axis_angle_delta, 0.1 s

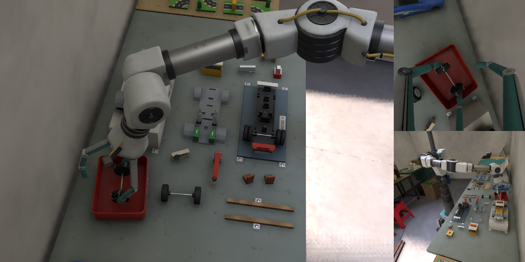R 761 67 59, 31 14 -94, 78 -60 17, 101, tips 0 -57 200, 47 27 200, -50 30 200. Camera 372 553 1016, 22 -58 -79, -92 -39 3

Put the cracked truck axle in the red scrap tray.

position: 0.0 0.1 -1.5; rotation: 0.11 0.13 -0.99 0.5; gripper: 9.9; thumb: 0.0 0.1 0.0; index: 0.0 0.0 0.0; middle: 0.1 -0.1 0.0
